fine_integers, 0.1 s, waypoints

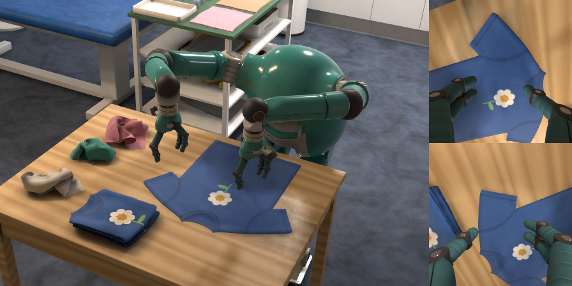R 618 -194 913, 0 0 -100, -95 33 0, 74, tips 0 -45 146, 12 46 147, -12 46 147. L 617 88 911, -1 0 -100, 94 -33 -1, 75, tips 0 46 146, 12 -46 146, -12 -46 146. Base. Camera 1959 625 1978, -75 -37 -55, -46 89 2
61756,-19433,91334,18217,-25554,0,7397,0,-4536,14581,1151,4571,14652,-1152,4571,14652,61711,8825,91125,-25539,-18173,55,7512,0,4585,14572,1152,-4636,14649,-1152,-4636,14649,0,0,0

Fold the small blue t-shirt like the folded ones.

64858,-16717,89334,21293,-23061,106,5926,0,-3805,14582,1151,3782,14652,-1152,3782,14651,64836,9305,89125,-23081,-21243,-36,6032,0,3846,14573,1151,-3847,14649,-1152,-3847,14649,29,-9,-3
